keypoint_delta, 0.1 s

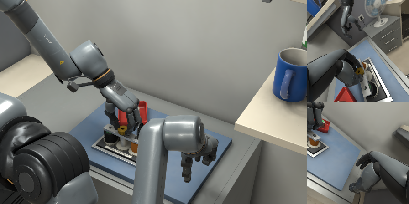R 111 768 786, 0 100 1, 51 -1 86, 60, tips 17 9 124, 27 85 125, 6 85 125, -13 40 67. L -78 782 956, 1 100 0, -91 1 43, 18, tips 17 -30 123, 25 -66 125, 6 -63 123, -14 -43 56. Camera 885, 1 59 81, 100 -1 0

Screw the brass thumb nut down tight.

R500500500497499496502499503t500500500i500500500m500500500r500501499 L500498500514500495486500505t503468486i498522492m500512495r500500500
